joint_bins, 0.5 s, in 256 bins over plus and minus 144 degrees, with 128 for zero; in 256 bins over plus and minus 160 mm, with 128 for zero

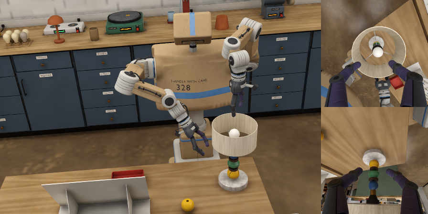R joints 108 15 -117 114 -33 -12 29, 381 5 172, 23 51 -83, -91 41 0, 56, tips 0 -37 146, 0 36 146. L joints 149 -5 -143 73 -54 71 -49, 429 146 407, 0 0 -100, 85 -52 0, 67, tips 0 43 147, 0 -41 147. Torso joints 494. Base. Camera 1934 -184 1328, -86 0 -51, 4 100 -7

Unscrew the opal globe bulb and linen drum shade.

128 128 128 128 128 128 128 114 128 128 128 128 128 128 128 127 128 128 131 128 88 136 128 128 128 128 128 128 127 128 128 128
